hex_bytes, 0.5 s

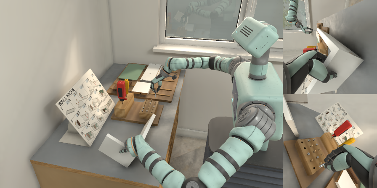R 81 764 1274, 0 100 0, -100 0 -9, 0, tips 13 33 105, 20 47 106, 5 45 105. L -103 804 806, -63 76 18, -28 0 -96, 11, tips 11 -24 104, 20 -48 104, 6 -48 105. Base. Camera 912, -1 52 85, 100 2 0

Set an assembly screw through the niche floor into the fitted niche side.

800805802800800800FFF80080080080080080080080080078980791E7F6A857EDFFF800800800800800800800800800800800800
